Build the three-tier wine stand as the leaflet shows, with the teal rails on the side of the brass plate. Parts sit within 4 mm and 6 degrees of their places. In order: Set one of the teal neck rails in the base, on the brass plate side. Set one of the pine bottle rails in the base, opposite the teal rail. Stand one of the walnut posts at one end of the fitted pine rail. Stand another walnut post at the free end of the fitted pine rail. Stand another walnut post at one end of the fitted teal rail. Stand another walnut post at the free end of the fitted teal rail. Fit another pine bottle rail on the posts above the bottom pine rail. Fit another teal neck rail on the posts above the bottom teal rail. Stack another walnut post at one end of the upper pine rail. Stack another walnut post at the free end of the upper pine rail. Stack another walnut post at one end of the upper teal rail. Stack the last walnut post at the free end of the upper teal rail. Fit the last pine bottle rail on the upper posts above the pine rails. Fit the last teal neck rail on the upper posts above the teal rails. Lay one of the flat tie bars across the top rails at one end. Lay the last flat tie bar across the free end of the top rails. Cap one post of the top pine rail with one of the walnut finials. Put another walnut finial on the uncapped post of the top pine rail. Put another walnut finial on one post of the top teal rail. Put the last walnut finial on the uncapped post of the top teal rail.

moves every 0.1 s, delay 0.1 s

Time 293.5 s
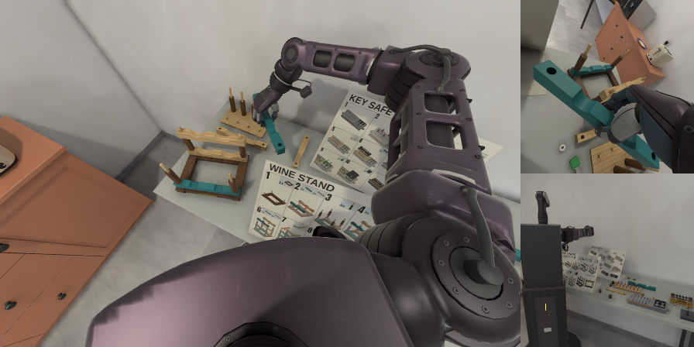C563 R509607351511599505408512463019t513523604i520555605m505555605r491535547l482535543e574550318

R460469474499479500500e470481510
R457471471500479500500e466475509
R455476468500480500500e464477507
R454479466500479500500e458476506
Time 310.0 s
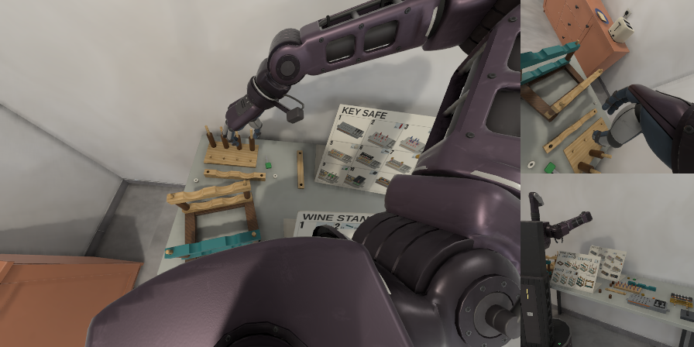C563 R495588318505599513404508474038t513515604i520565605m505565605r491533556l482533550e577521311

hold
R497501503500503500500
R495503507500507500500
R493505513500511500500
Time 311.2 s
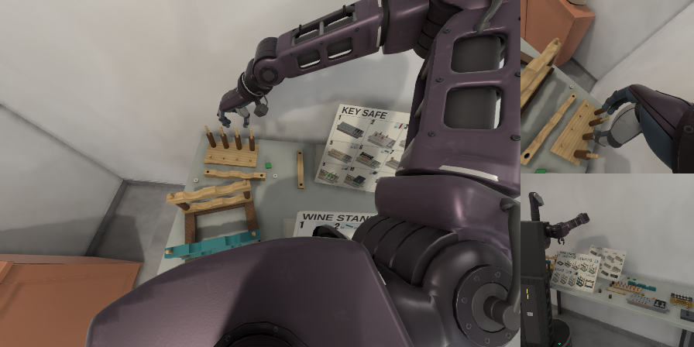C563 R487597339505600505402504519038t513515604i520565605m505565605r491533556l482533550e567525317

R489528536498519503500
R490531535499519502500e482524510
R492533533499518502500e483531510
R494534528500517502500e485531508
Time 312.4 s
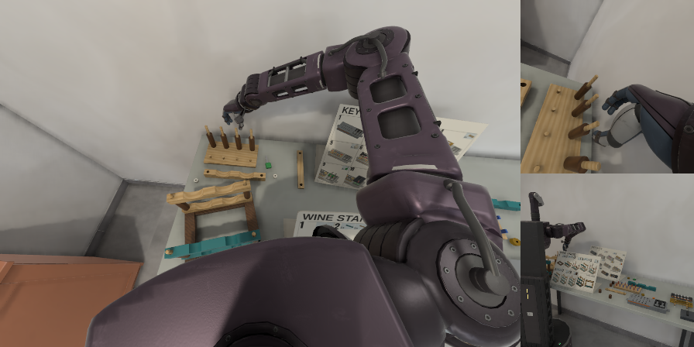C563 R481622361500600500419500558038t513515604i520565605m505565605r491533556l482533550e554546324

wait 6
R500506498
R500513498
R500523498
R500528499
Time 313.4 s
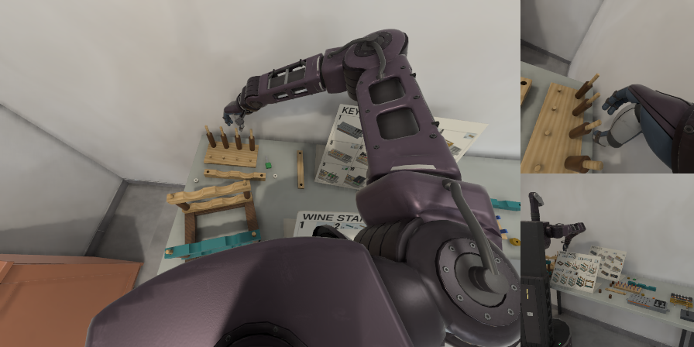C563 R481625361500600500419500558038t513515604i520565605m505565605r491533556l482533550e553548324

R500529498t500506500i500498500m500498500r500500499
R499527499t500503501i500497501m500497501r500501500e494517499
R499522499t500505500i500498500m500498500e492514500
R499517499i500496500m500496500
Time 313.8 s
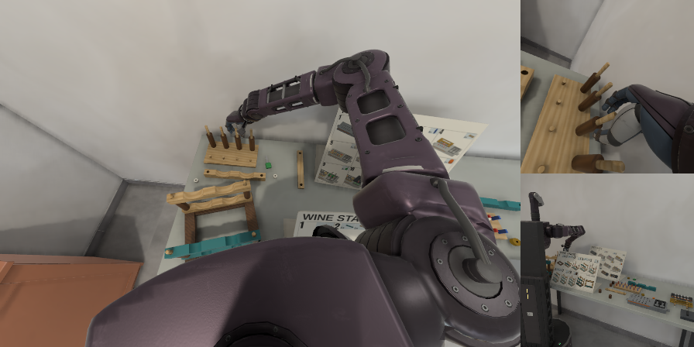C563 R481635361500600500419500558033t513518604i520563605m505563605r492534555l482533550e551555324

R499510499t500504500i500490500m500490500
R499506499t500503500
R499502499t500503500i500495500m500495500
Rt499500500
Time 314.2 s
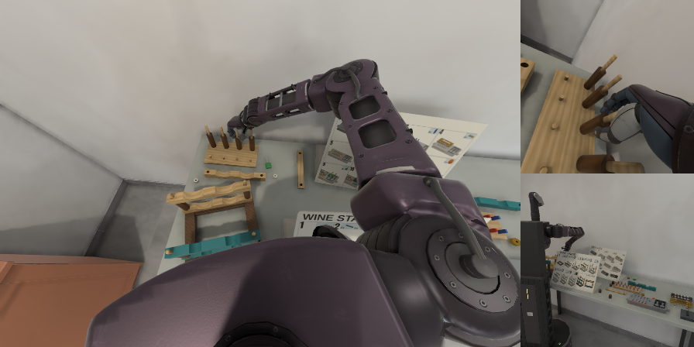C563 R481640361500600500419500558021t513521604i520555606m505555605r492534556l482533550e550559324

Rt500508498i499497499m500497499r500500499
R500500499t501515496i499493498m500494497r500500497l501500498
Rt502519494i499491497m499491496
hold
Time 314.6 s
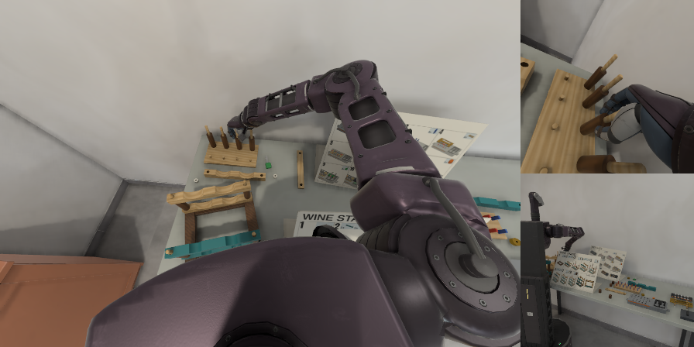C563 R481641361500600500419500558018t513523604i520553605m506554605r492534554l482533549e550559324

Rt502518494i498490497m499490496r500500498l500500498
Rr500500498
Rr500500498l500500498
hold
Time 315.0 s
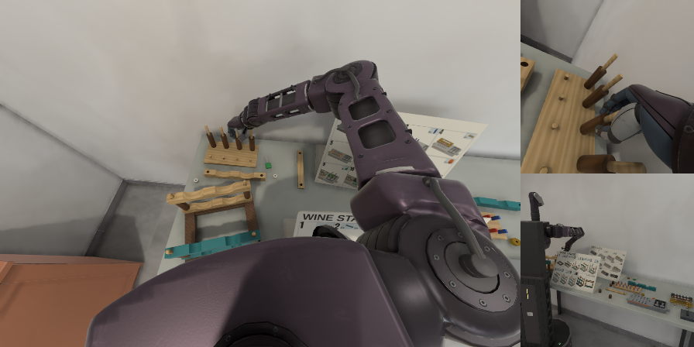C563 R481641361500600500419500558017t513524604i520553605m504553605r492534552l482533547e550559324

Rr500500498l501501498
R499496499
R499490499
R499479497500498500500r500501498l500500499
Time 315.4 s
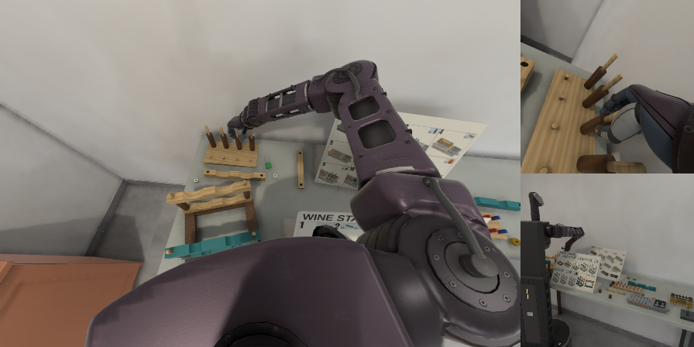C563 R481641361500600500419500558017t513524604i520553605m504553605r492534550l482534544e550559324

R498468492500495500500
R497459485500491500500
R495454477500485500500
R495452470500481500500e512462497
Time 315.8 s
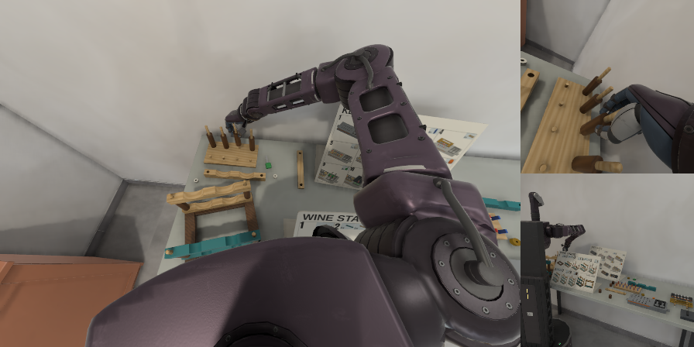C563 R481630359500600500415500553017t513524604i520553605m504553605r492535548l482534543e553551324

R496452467500480500500
R497453465500479500500t500518495r500501499l500501499
R498454464500479499500
R500455463500479499500
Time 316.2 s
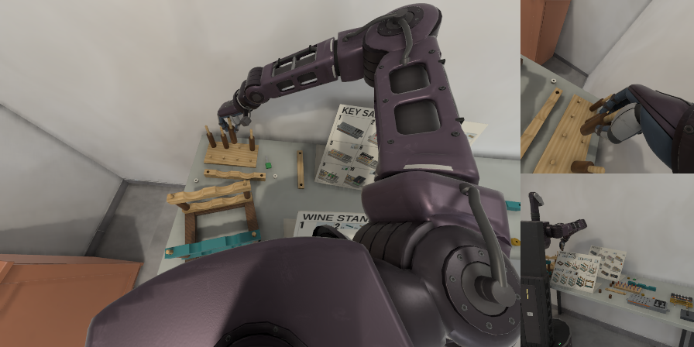C563 R480612348500600501405500531017t513524604i520553605m504553605r492535548l482534543e559538322

R503456461500479500500
R506458458500479500500e519485491
R509461456500479499500e519485490
R511466456499479499500e517489491
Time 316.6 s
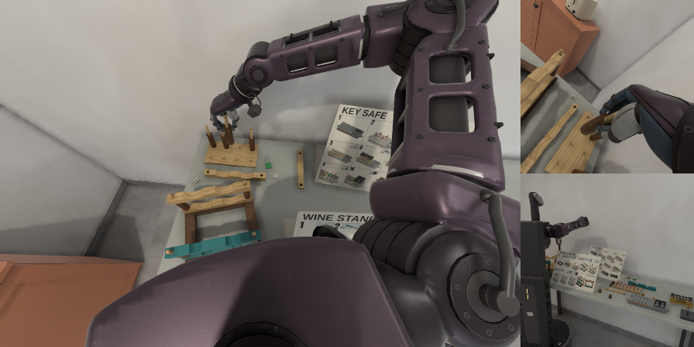C563 R481595333500600502400500504017t512524604i520552605m504553605r492536547l482535543e566532319

R513472457499479499500e519493491
R514480459499479500500e516499493
R514489461499479499500e513503495
R513498464499479499500e510508498
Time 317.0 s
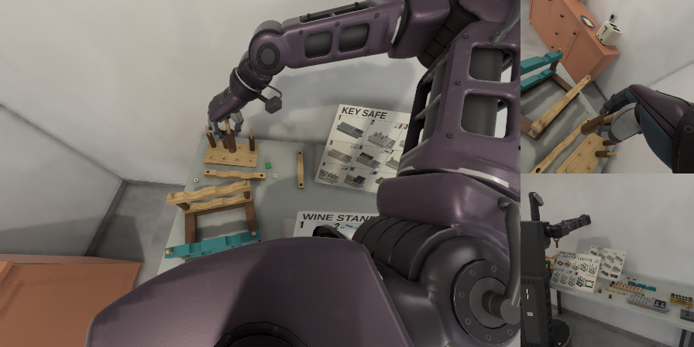C563 R486584318500600502403500477017t512523604i520552605m504553605r492536547l482535543e572528316

R512506468499479499500e507510500
R511512473498480500500e504512501
R509515478498482500500
R507517483499487499500
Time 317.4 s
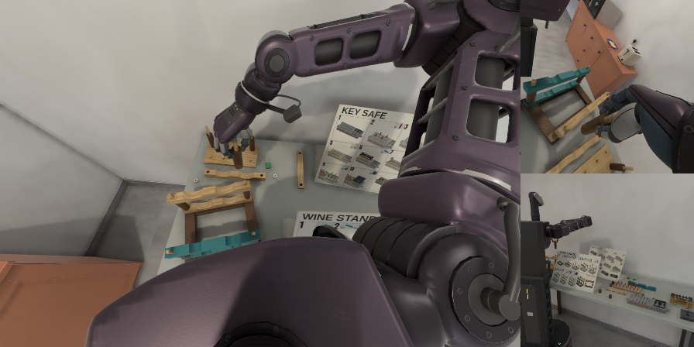C563 R491585306500600502413501451017t512523605i520552605m504553605r492536547l482535543e575531315

R503518490500492499500
R501516494
R499510498t502519493m501491497
R499505499
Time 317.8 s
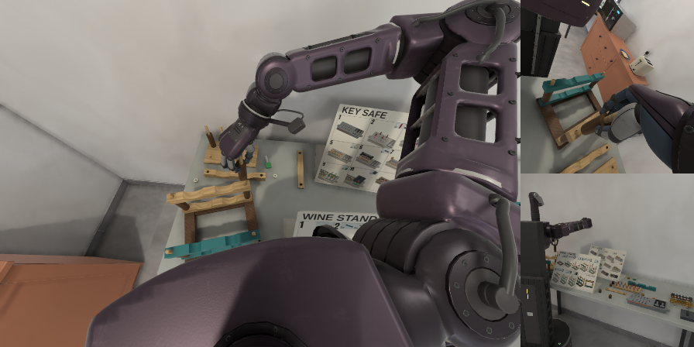C563 R493592301500600501420501440017t512523605i520552605m504553605r492536547l482535543e575535317

R499502499500500500500
hold
hold
hold
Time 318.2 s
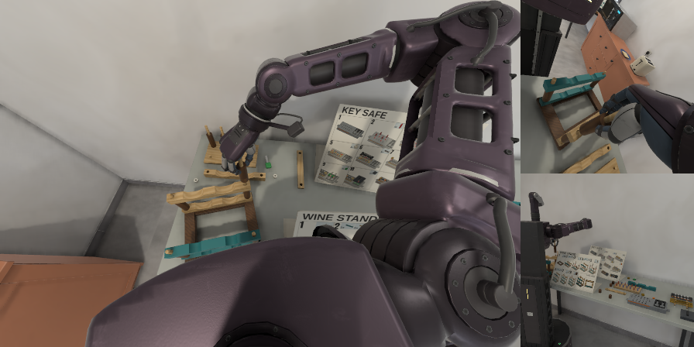C563 R493593301500600501420501440017t512524604i520553605m506554606r492536547l482535543e575536317

hold
R499505500500500501500
R499511501
R499512501
R499509500
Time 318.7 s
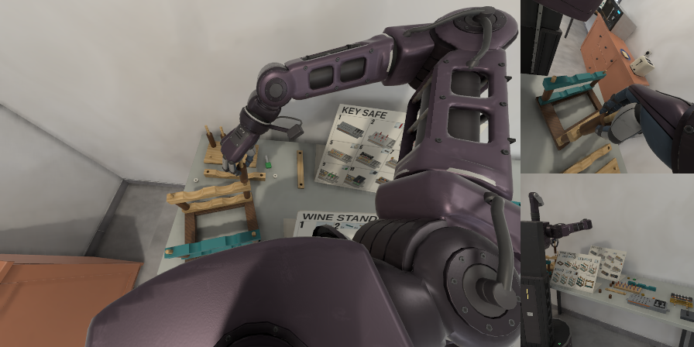C563 R493596301499600500420500440017t512524604i520553605m506554606r492536547l482535543e575538317

R499506499
R499505499
R499505499
R499505499
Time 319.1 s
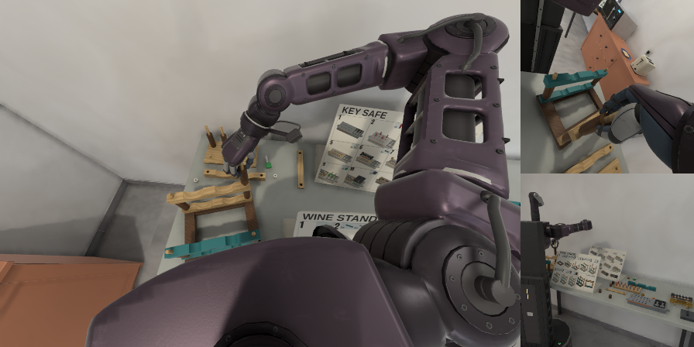C563 R493598301499600500420500440017t512524604i520553605m506554606r492536547l482535543e575539317

R499504499
R499503499
Rt503518494m499490496
hold
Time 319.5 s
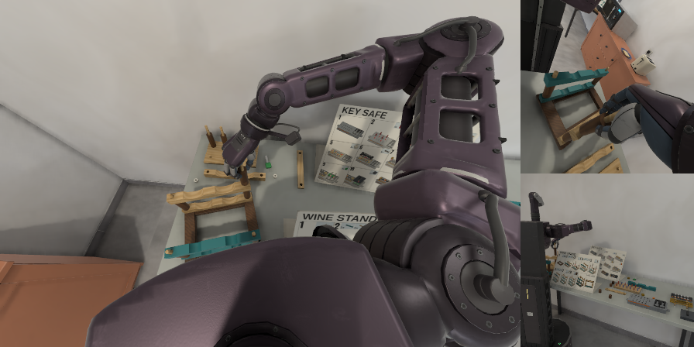C563 R493600301499600500420500440017t512524604i520553605m506554606r492536547l482535543e574540318

hold
R499505499
R499509499
R499510499
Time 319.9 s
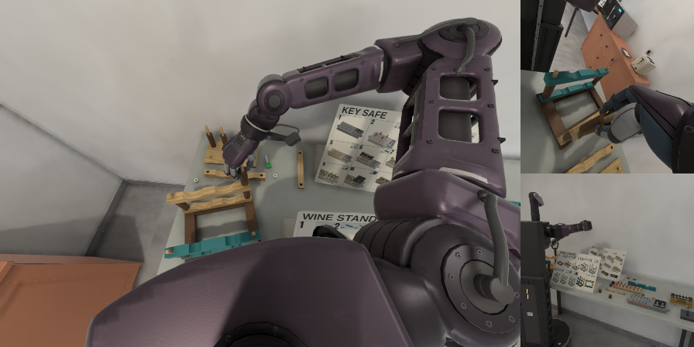C563 R493601301499600500420500440017t514524604i520553605m505553605r492536547l482535543e574541318

R499506499t501514496i499493498m500493497
Rt500505499i500497499m500498499
Rt500499500i500501500m500501500
Rt500497500i500503500m500503500
Rt500495500i500505500m500505500
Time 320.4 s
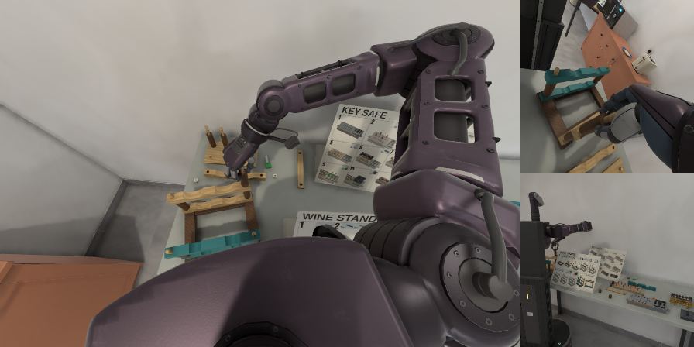C563 R493603301499600500420500440019t513522604i520553605m505554605r492536547l482535543e574542318

Rt500490500i500511500m500511500r500500503l500499503
Rt499493500i500509500m500509500r500499503
Rt499497500m500505500r500500504l500499505
Rr500499504l500499502
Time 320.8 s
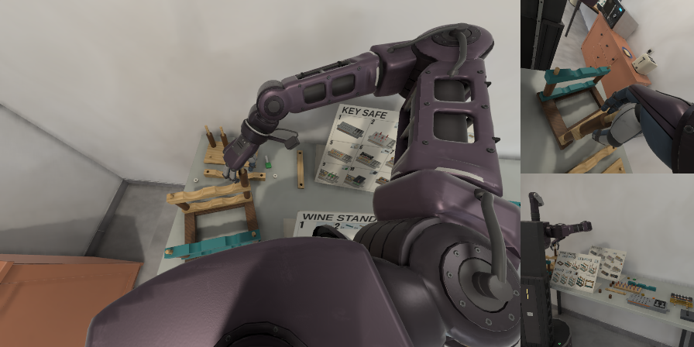C563 R493603301499600500420500440037t513514604i520563605m505564605r492535549l482534545e574542318

Rr500500503l500500501
Rl500500501
Rr500500502
hold
Rr500499502l501499502
hold
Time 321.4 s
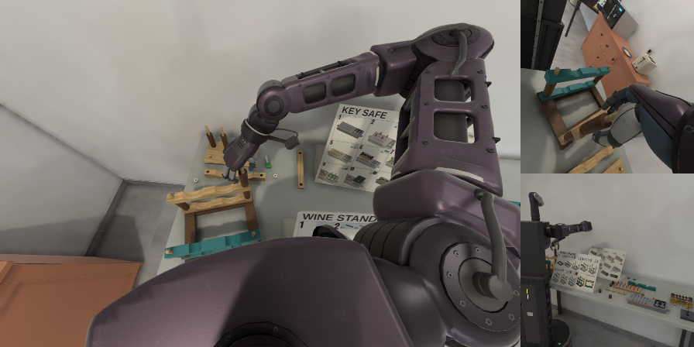C563 R493603301499600500420500440038t513514604i520565605m505565605r492534555l482533549e574542318

Rl500500501
Rl500500501
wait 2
R499494499e502494499
R499486499e503489498
R499473499e503486497
R499463500e506481495
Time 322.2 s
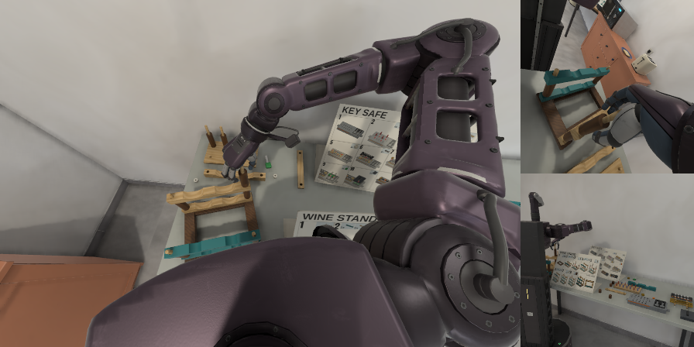C563 R493601301499600501420500440038t513514604i520565605m505565605r492534556l482533550e574540318

R497457504500504500500e505478494
R494457509500509500500e502478494
R489463515500515500500e501479495
R487471520500518500500e498481496
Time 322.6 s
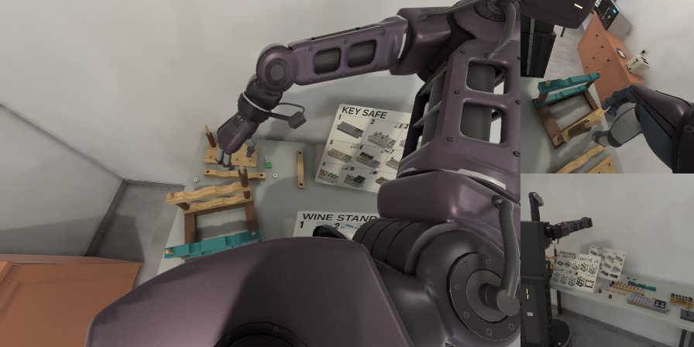C563 R492586303499600501417500444038t513514604i520565605m505565605r492534556l482533550e576533316

R484479525500520500500e495483498
R483486529500520500500e492487500
R481493533501520501500e488490502
R480500537501520500500e485492504
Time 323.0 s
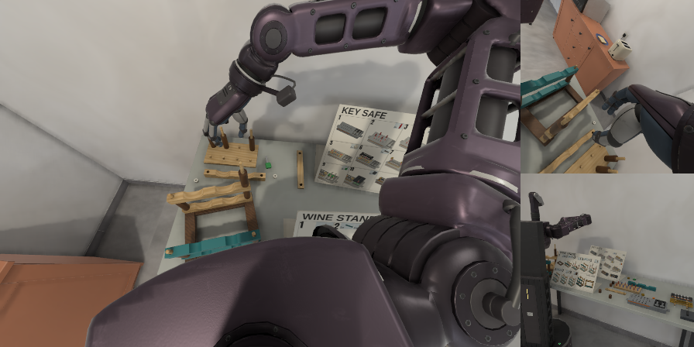C563 R487577312499600501406500467038t513514604i520565605m505565605r492534556l482533550e573527315

R479507540501520500500e481496506
R478514542500521500500e478500508
R479521543500520500500e476504509
R480527543501520500500e475505509
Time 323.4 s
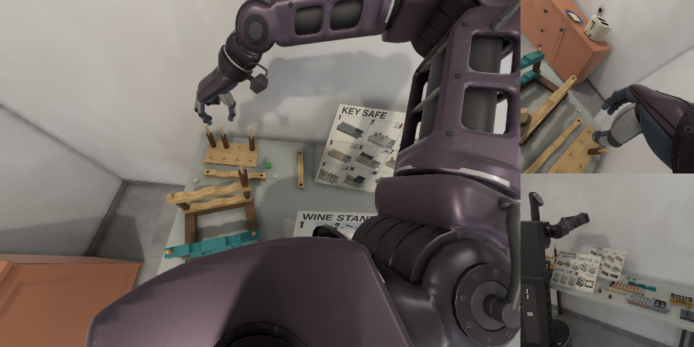C563 R479579327500600501400500493038t513514604i520565605m505565605r492534556l482533550e566525317

R482533541501520500500e474508509
R483537539501521500500e472511509
R486540536500520500500e472513508
R488544534500520500500
